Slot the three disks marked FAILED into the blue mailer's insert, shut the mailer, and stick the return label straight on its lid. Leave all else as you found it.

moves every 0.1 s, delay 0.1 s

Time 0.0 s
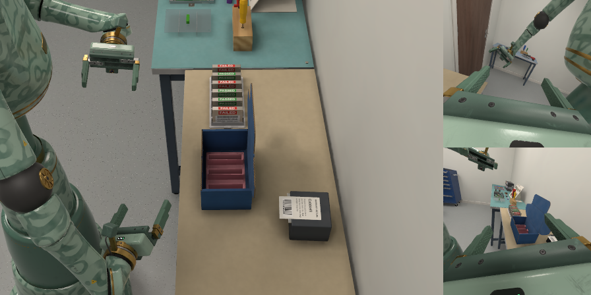C549 R454769438526508596588457479110e412699399 L429741509505508400401486494110e358714571

hold
B500504495
B500513484
B501524469
B502534457
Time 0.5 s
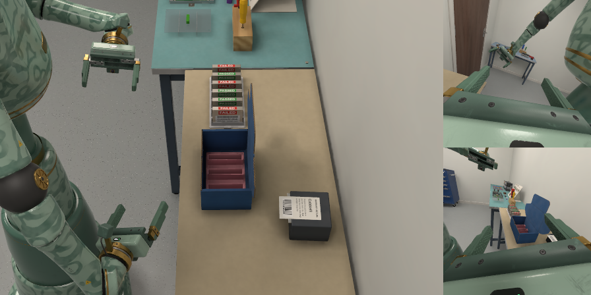C549 R450769438531507595587458475110e406699402 L429741509500508400401486499110e360714576

B502540450
B502541449
B503538452
B502531461
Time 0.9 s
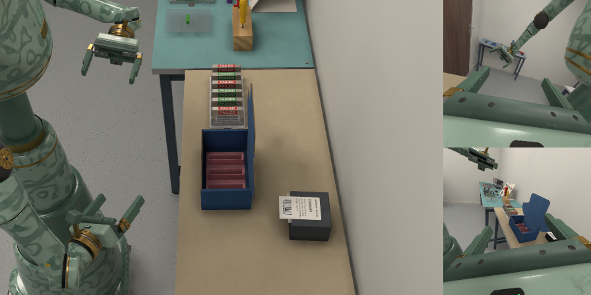C549 R437768445545508589582457462110e389699414 L427741519485508401402487514110e370714593

L501500497 B501520474
B500508489
hold
hold
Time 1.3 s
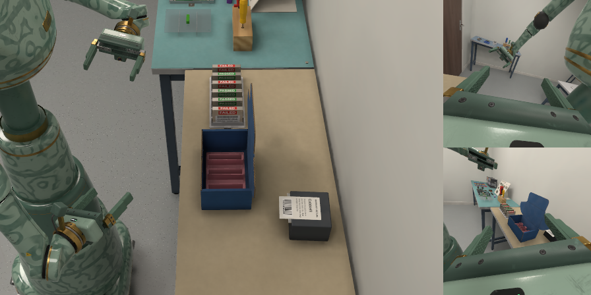C549 R434768446549508587580457458110e383699418 L427741520480508402403486519110e373714598

hold
hold
hold
hold
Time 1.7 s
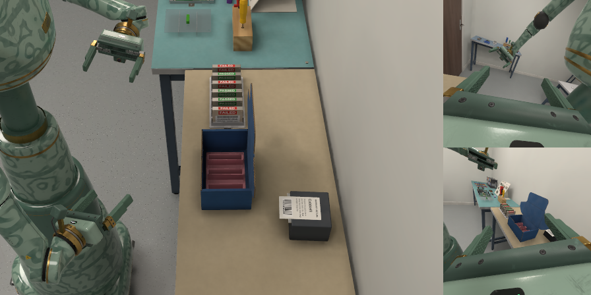C549 R434769446549508587580457458110e384699418 L427741520480508402403486519110e373714598

hold
Re497498492 Le499503501
Re496498488
Re496498487 L500499501
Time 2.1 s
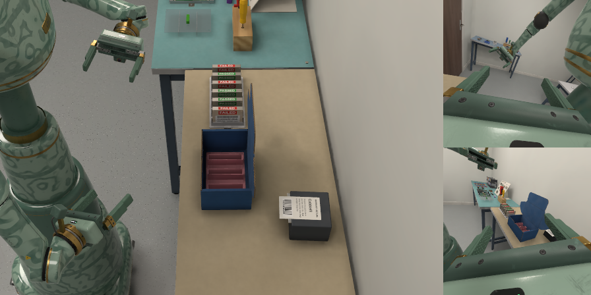C549 R434769445549508587580458458110e383699415 L427741520480508402403486519110e373715598

Re496498487 Le499507503
Re495498486 Le499508503
Re495498485 Le499510504
R500499499e495499485 Le498511504
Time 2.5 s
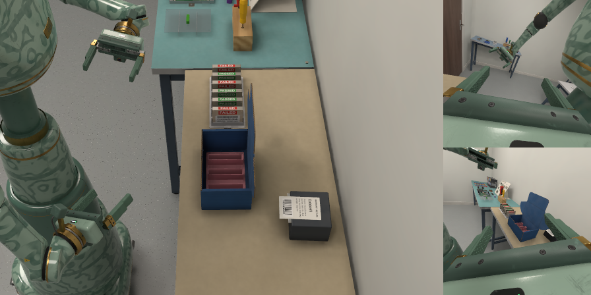C549 R434769445549508587580457458110e381698409 L427741520480508402403486519110e372719600

Re495499485 Le499512504
Re495500485 Le499514505
R499499500e495500485 L499499500e499515505
Re495500485 Le500516505
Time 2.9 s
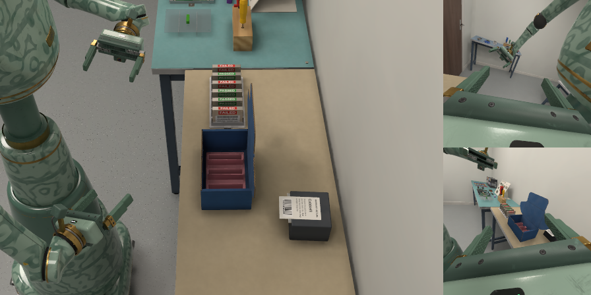C549 R434769445549508587580457458110e379698403 L427741520480508402403487519110e371725602

Re496501486 L500499500e500517505
R500499500e496501487 Le501518505
Re496502487 Le502518506
Re496502488 Le502519506
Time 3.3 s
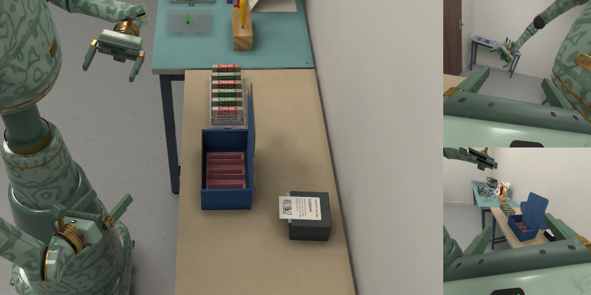C549 R434768445549508587580457458110e377698397 L427741520480508402403486519110e372733604

Re496502489 Le503519505
Re496502490 Le503519505
Re497502491 Le504519505
Re497502491 Le505519505
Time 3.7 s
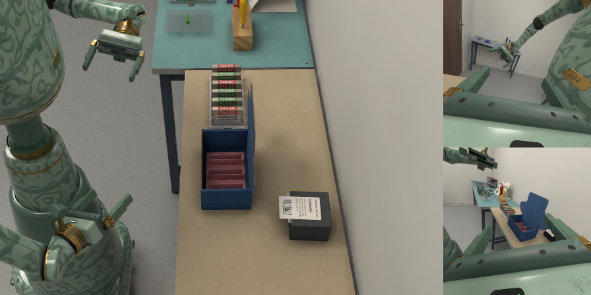C549 R434768445549508587580457458110e375699392 L427741520480508402403487518110e373741607

Re497502492 Le505519505
Re497502493 Le506519504
Re497503493 Le506519504
Re498503494 Le507519504
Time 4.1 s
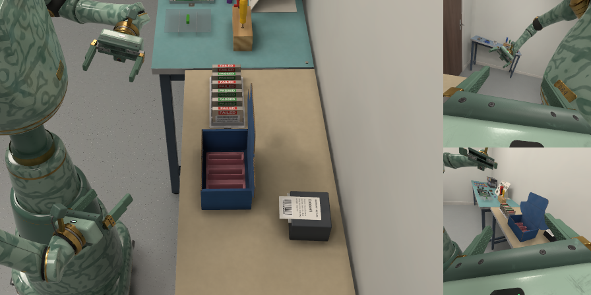C549 R434768445549508587580457458110e374700388 L427741520480508402403487518110e375750609

Re498502494 Le508518504
Re498502495 Le508518504
Re498502496 Le509518503
Re498502496 Le509518503
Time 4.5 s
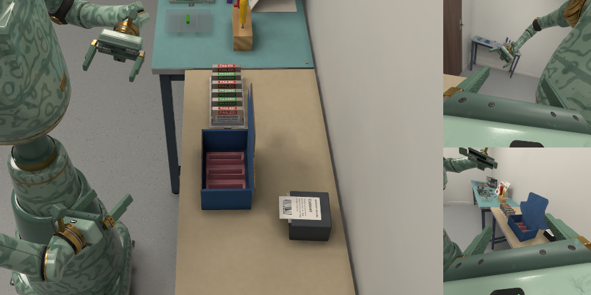C549 R434768445549508587580457458110e373701386 L427741520480508402403487518110e379758611

Re498502497 L500500500e510518503
R499500500e498502497 Le511518503
Re499502498 Le511518502
Re499502498 Le511518502
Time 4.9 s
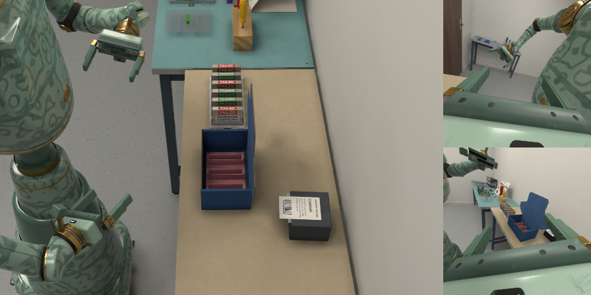C549 R434768445549508587580457458110e372702385 L427741520481508402403487518110e383766612

Re499502499 L500500500e512517502
Re499501499 Le510514501
Re499501500 L500500501500501500500e509511501
Re500502500 L499501501e508510501
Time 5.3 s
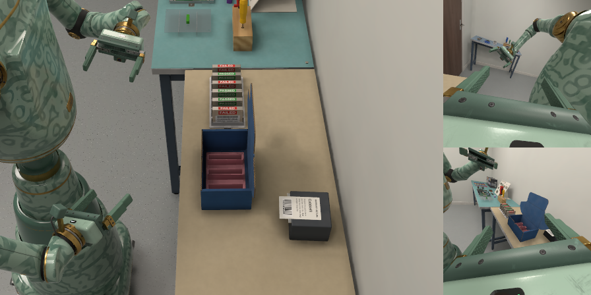C549 R434768445549508587580457458110e372702384 L427741520480508402403487519110e388772613

R500501500e500502500 L499501500e507509501
Re500501500 Le506508501
hold
Re499501500 Le504505500
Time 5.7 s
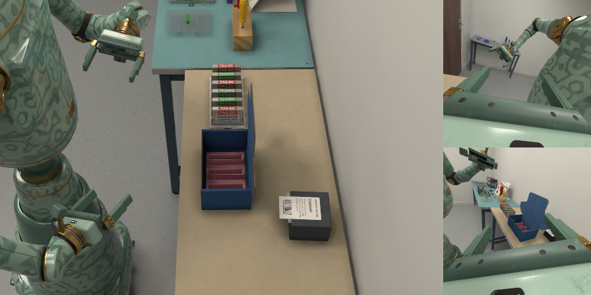C549 R434768445549508587580457458110e372702385 L427741520480508402403487519110e391776613

hold
Re500501500 L500501500e503504500
Le502502500
hold
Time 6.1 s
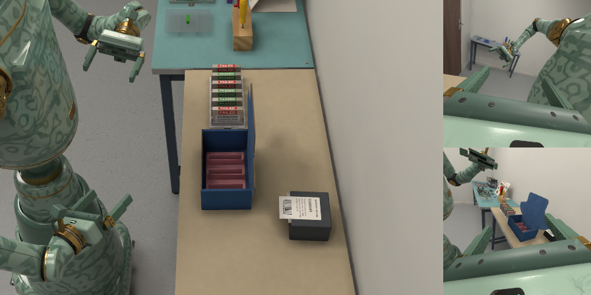C549 R434769445549508587580457458110e371703385 L427741520480508402403487519110e392777613

hold
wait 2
L501500500500499500500
L504501500501498499500
L507503499501497496500e503498502
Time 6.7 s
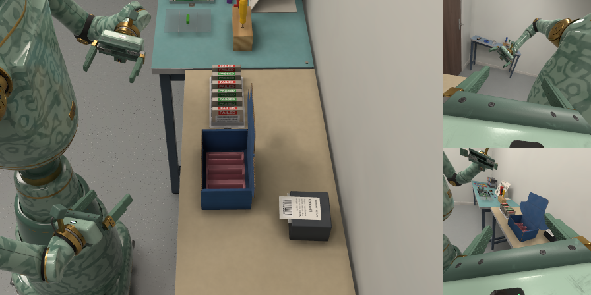C549 R434768445549508587580457458110e371703385 L427741520481508402403487518110e392777614

L512506498502495494500e504497504
L516507498503494492500e504497504
L520508499503492490500e505496504
L524509499504491487500e506495506
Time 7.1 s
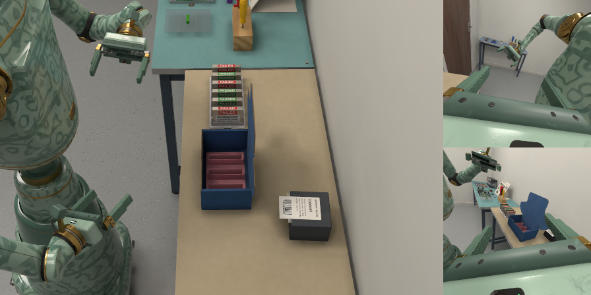C549 R434768445549508587580457458110e371703385 L433744519490513401401497510110e394776615

L529509500505490485500e508493506
L533509502506488482500e508492507
L536508505507487479500e508492509
L540507508508487477500e509491509
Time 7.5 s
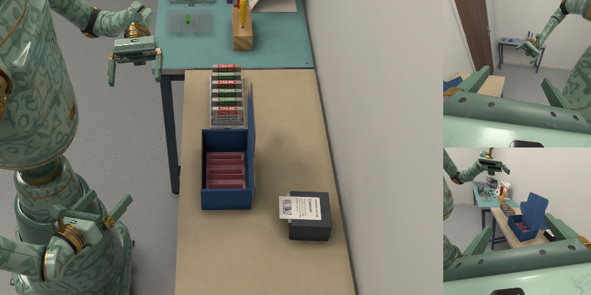C549 R434769445549508587580457458110e371703385 L447748519510521403403522495110e398772619

L543504510509487474500e510489509
L545500513510487470500e510488510
L545496516512487467500e510487511
L545492519513488464500e510486512
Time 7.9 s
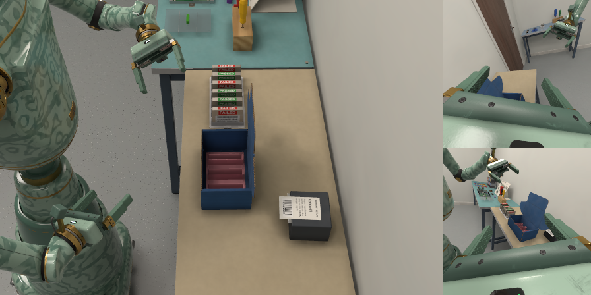C549 R434769445549508587580457458110e371703385 L466749524538524411423561483110e403767623

L543486521515489461500e509485512
L540480522517489459500e509484512
L535474522519491457500e509483512
L530471521521492455500e508483512
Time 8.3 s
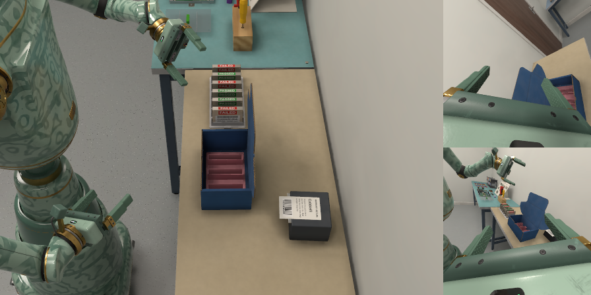C549 R434769445549508587580457458110e371703385 L484741533564513424474597495110e407760628

L523468519523494454500e507482512
L516467515525495453500e507482512
L509469512527497452500e506481512
L502473508530498452500e504481512
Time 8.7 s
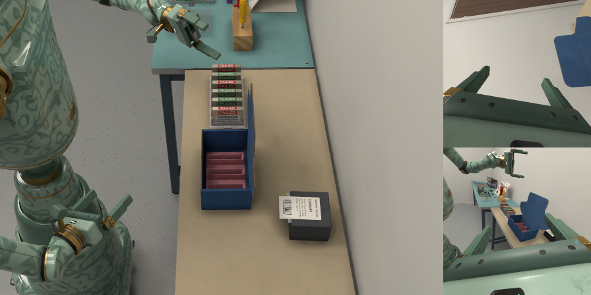C549 R434769445549508587580457458110e371703385 L494726541570487430550579536110e410751634

L497478505532499453500
R499500500 L493486503534501454500
L490495502536503455500
L489504502537504456500
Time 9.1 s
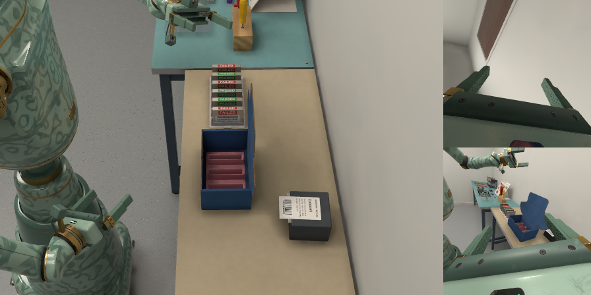C549 R434769445549508587580457458110e371703385 L491719542559479422581513558110e411742640

L490513504538505459500e499481511
L493522508539505462500e498483510
L496530513540506464500e497481510
L499535520541507467500e496481510
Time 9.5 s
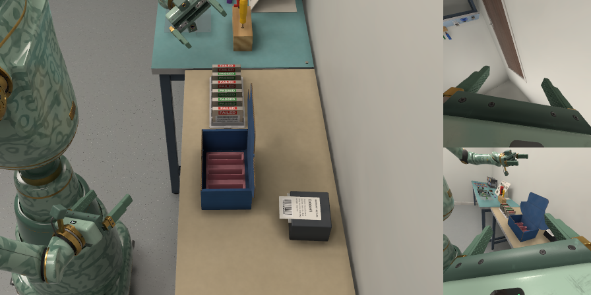C549 R434769445549508587580457458110e371703385 L488727545545498411567434535110e410733644

L503537528541506471500e495482510
L506539535541506474500e494482510
L509537542540506477500e494483509
L511534549539506481500e493486508
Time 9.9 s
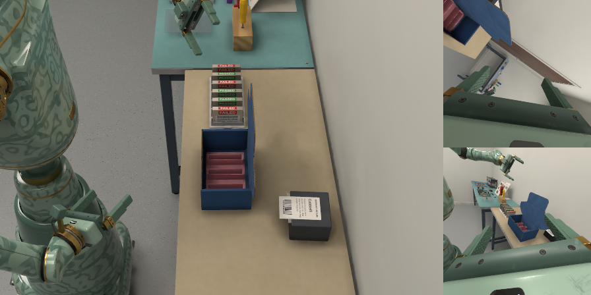C549 R434769445549508587580457458110e371703385 L490744558544535417530407477110e408726649

L511530553538505484500e492486508
L511525556537504486500e493486507
L510521557534503489500e493488506
L509516557532502492500e494490505
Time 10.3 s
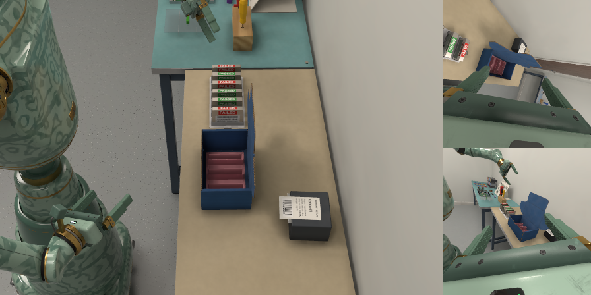C549 R434769445549508587580457458110e371703385 L495758586552567447505436424110e404720652

L508511556529501494500
L507507554526500495500
L505503549524500496500
L502501544521500498500
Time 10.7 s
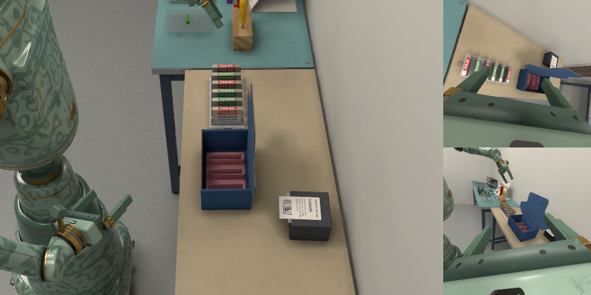C549 R434769445549508587580457458110e371703385 L498761607557578474501467405110e401717654

L501499538518499499500
L501498532515499499500
L500498525511499499500
L500498519508499499500
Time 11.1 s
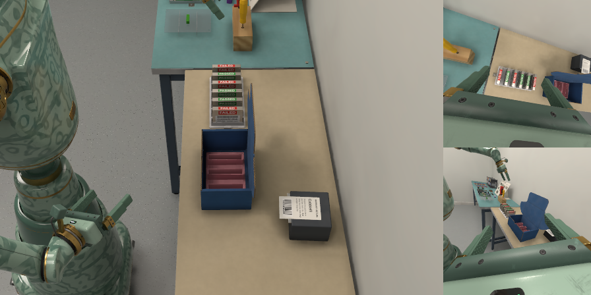C549 R434769445549508587580457458110e371703385 L499761625559581496501495400110e400715655

L500499512506499500500
L500499505
hold
hold
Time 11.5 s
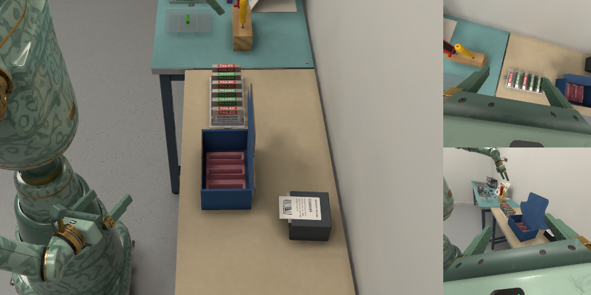C549 R434769445549508587580457458110e371703385 L499760628559581501502500400110e399714655

L499500500
hold
R500501500 L500501500
R500504500e502503500 L500504500e500508500
R500509500e504507500 L500509500e500516500
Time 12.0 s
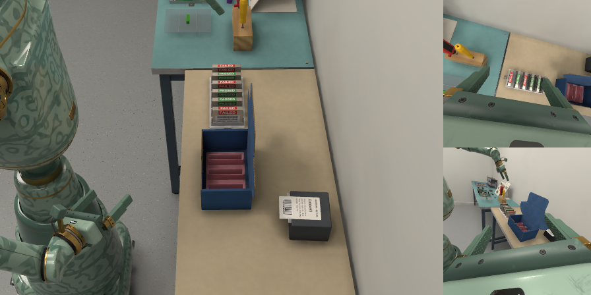C549 R434769445549508587580457458110e372703385 L499761628559581501502500400110e399716655

R500514500e504512500 L500515500e501521500
R500519500e505516500 L500519500e501523501
R500523500e506520500 L500523500e501526501
R500526500e506523500 L500526500e501527501
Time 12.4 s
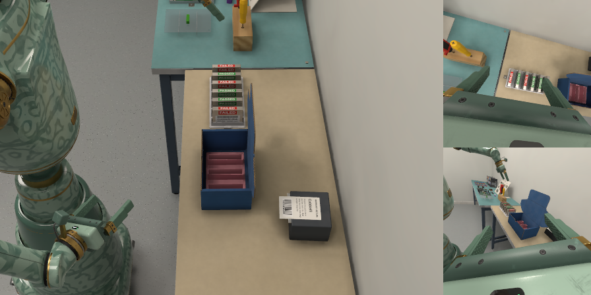C549 R434777445549508587580457458110e374711385 L499769628559581501502500400110e400726655

R500525500e506522500 L500525500e501526501
R500523500e506520500 L500523500e501525501
R500520500500500501500e505517500 L500520500e501523501
R500519500e505516500 L500519500e501521501
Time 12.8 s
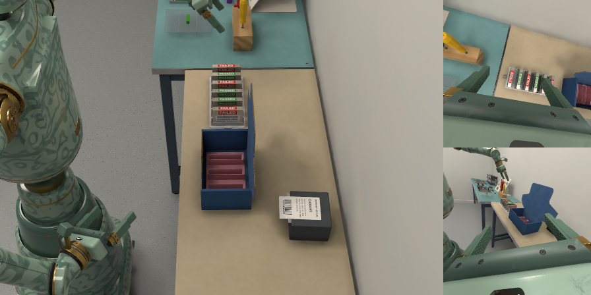C549 R434789445549508587581458458110e377720385 L499781628559581501502500400110e400737656

R500518500e506516500 L499519500e501520501
R499516500e506514501 L499516500e501518501
R499516500e505514501 L500516500e502518501
R500519500e506517500 L500519500e502520501
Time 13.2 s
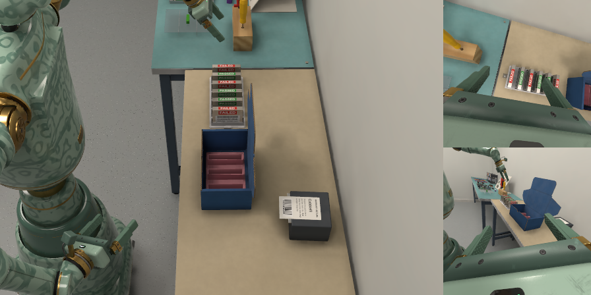C549 R434797445549508587581458458110e379727385 L499789628559581501502500400110e400746656

R500519500e507517500 L500519500500500501500e502520501
R500516500e506514501 L500516500e502519501
R500517500e507515501 L500517500e501519502
R499521500e508518501 L499521500e500521502
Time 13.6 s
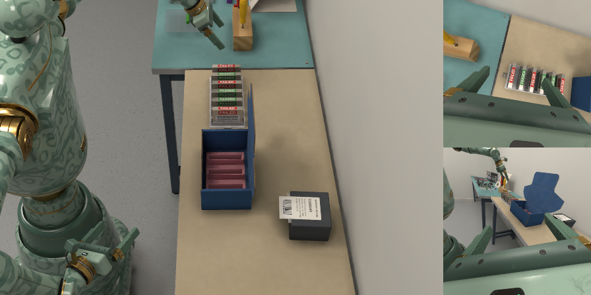C549 R434805445549508587581458459110e382734385 L499797628558582501502500400110e401755657

R499521500e508519500 L500521500e500522502
R500517500e508515501 L500517500e501520502
R500519500e509516501 L500518500e501520502
R500520500e510518501 L500520500e500521502
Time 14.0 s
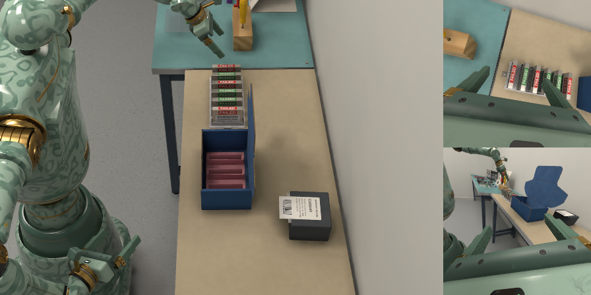C549 R434813445549508587581458459110e386741386 L499805628558581501502500400110e401764658

R500519500e509517501 L500519500e500520502
R499518500e509516501 L499517500e500519502
R499516500e510514501 L499515500e500519502
R499511500e511509502 L499510500500500499500e500517502
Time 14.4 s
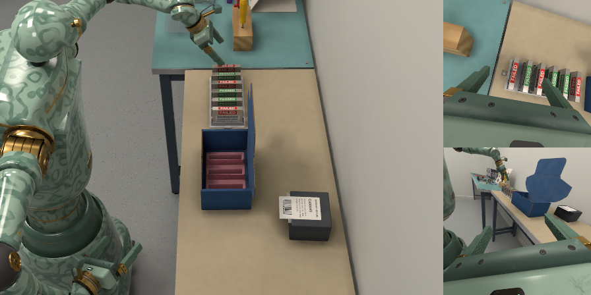C549 R434821445549508587581458458110e390748386 L499813628558581501502500400110e401773658

R499506500500500499500e509505502 L499505500e499511502
hold
hold
hold
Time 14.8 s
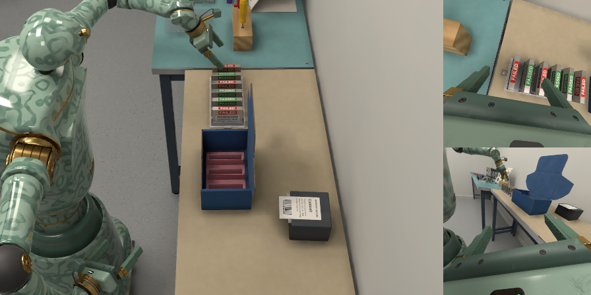C549 R434823445549508587580457458110e392749387 L499815628559581501502500400110e401775659

hold
hold
R500500500 L500500500500500500460
L500500500500500500460
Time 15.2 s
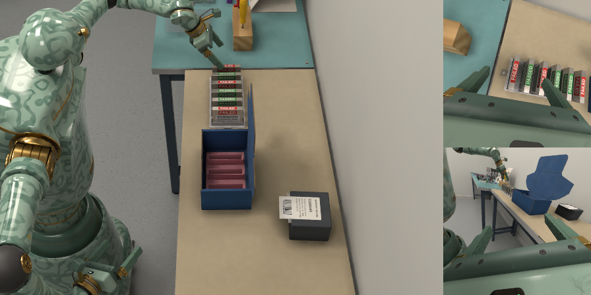C549 R434824445549508587580457458110e392749387 L499815628559581501502500400109e401775659

L500500500500500500460
L499500500500500500464
hold
hold
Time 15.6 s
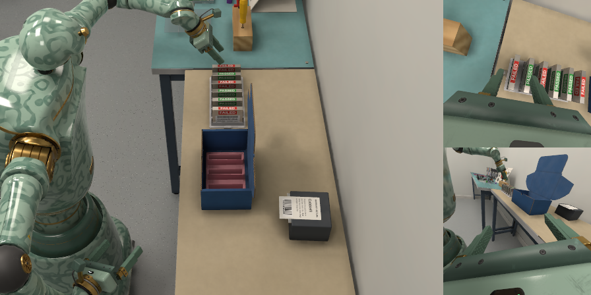C549 R434824445549508587580457458110e392749387 L499815628559581501502500400034e401775659

L502503500
L507510501500501500500
L511518502
L512527503
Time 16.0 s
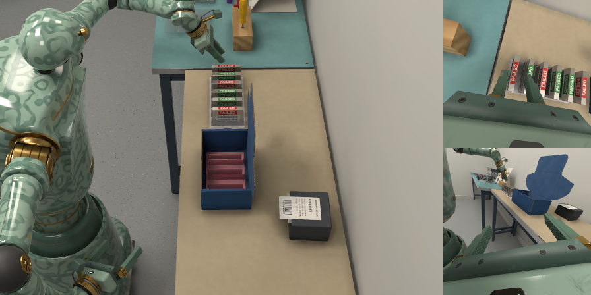C549 R434824445549508587580457458110e392749387 L501818628559581501502500400034e403778658

L511530502
L506525501
L501517500
L499508500
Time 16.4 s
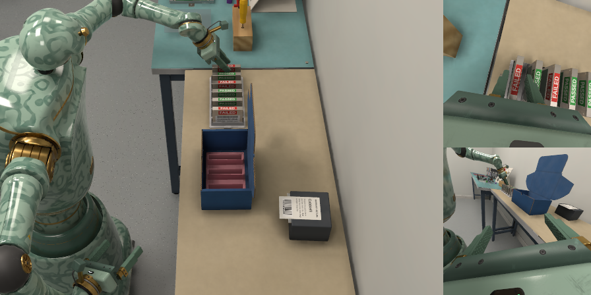C549 R434824445549508587580458458110e392749387 L505831629559581501501500400034e405783656

hold
hold
L500500500500501500466
hold
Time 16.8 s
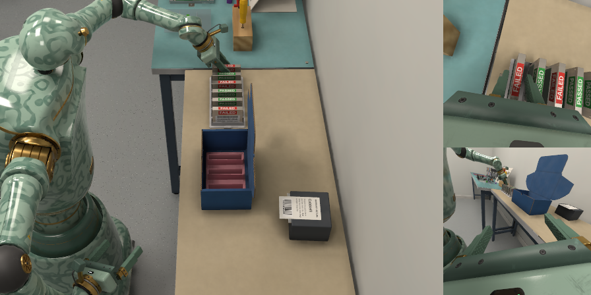C549 R434824445549508587580458458110e392749387 L505831629559581500501500400029e405783656

hold
hold
L499496500
L499486500
L500472500
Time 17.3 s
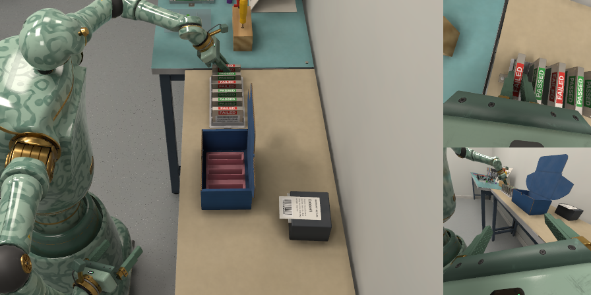C549 R434824445549508587580458458110e392750387 L505829629558581500501500400015e405782657

L500458500
L500451497
L500451490
L500459479
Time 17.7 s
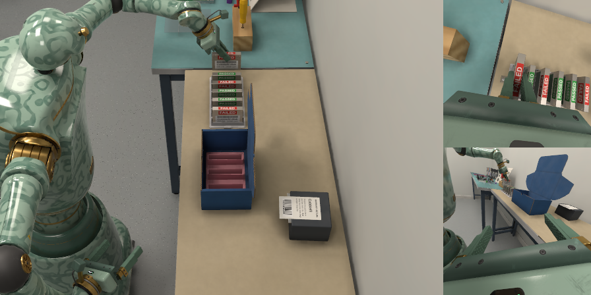C549 R434824445549508587580457458110e392750387 L505812628558581500501500400015e407777657

L501476463
L501492451
L500498448
L499500448500500500500
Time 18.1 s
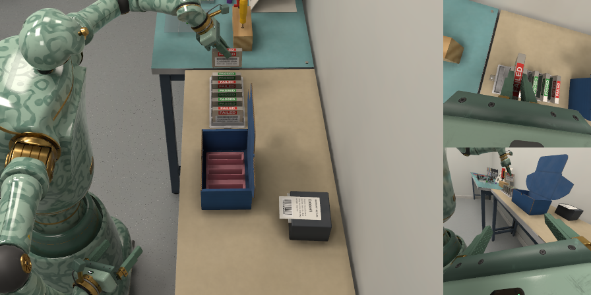C549 R434824445549508587580458458110e392750387 L505803608559581501501500400015e418779652

L499500447
L500500447e533497478
L500501448e532486478
L499500449e532481475
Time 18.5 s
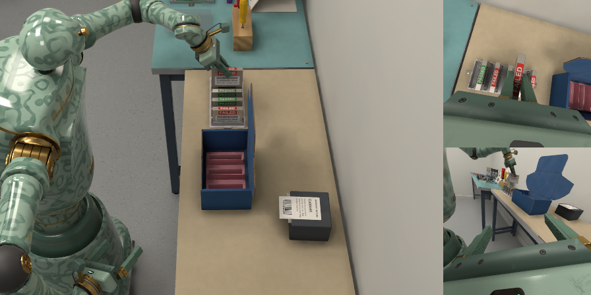C549 R434824445549508587580458458110e392749387 L505804587559581501501500400015e433777642

L498500449e531479472
L499500448e531477468
L500500448500500500500e530475464
L499500449e527474461
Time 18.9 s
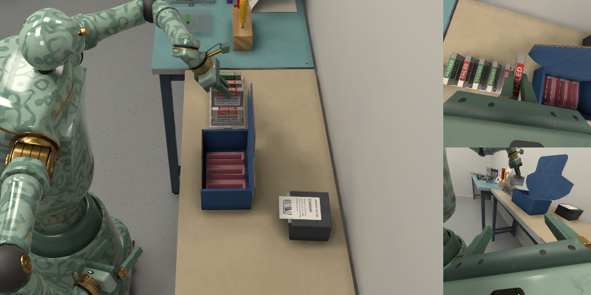C549 R434824445549508587580458458110e392750387 L505805564559581501501500400015e447767628

L499499449e524473457
L499499448e520473456
L499500448e517474451
L500499449e514484450
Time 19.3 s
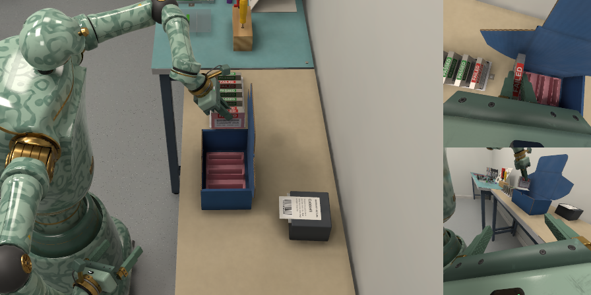C549 R434824445549508587580458458110e392750387 L505805538558581501501500400015e456755608

L500499449e511494450
L499500448e507492449
L499500448e503492449
L499499453500500499500e500498454
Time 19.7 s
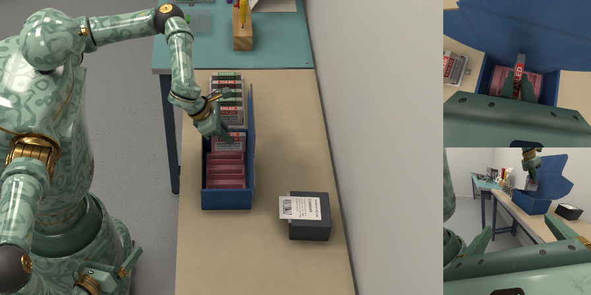C549 R434824445549508587580458458110e393749387 L505806518558581501501500400015e459752585

L499499464
L499499477
L499499490
L499499498
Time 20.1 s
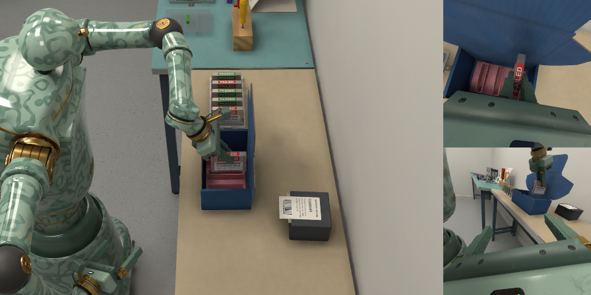C549 R434824445549508587580458458110e392750387 L505806503559581501501501400015e459752574

hold
hold
L498509500
L497520500e501508499
